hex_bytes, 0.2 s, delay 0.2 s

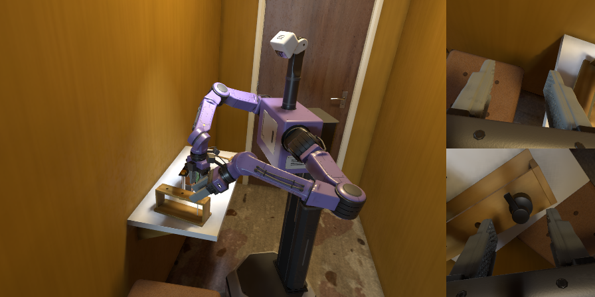R -73 694 1109, 0 100 0, 72 1 -69, 56. L -68 600 896, -79 62 3, 4 0 100, 56. Base. Camera 879, 2 43 90, 100 -5 0

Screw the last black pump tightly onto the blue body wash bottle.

8017FD9098027FF85267C800800800800800800683800800800
